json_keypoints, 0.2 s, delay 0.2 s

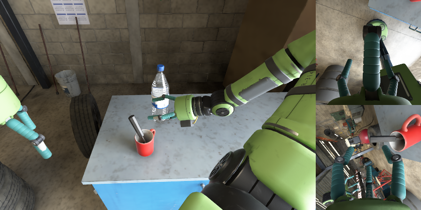R 396 -358 224, 83 39 -39, -20 -44 -87, 75. L 413 -8 340, 0 0 -100, 0 -100 0, 102. Camera 109 -63 586, 53 -57 -63, -73 -68 0
{"right": {"points": [296.8, -404.9, 270.9, 406.1, -336.5, 265.0, 386.8, -378.6, 182.3]}, "left": {"points": [413.4, -8.0, 460.1, 413.4, -69.0, 340.1, 413.4, 53.0, 340.1]}}

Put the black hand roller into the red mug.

{"done": true}
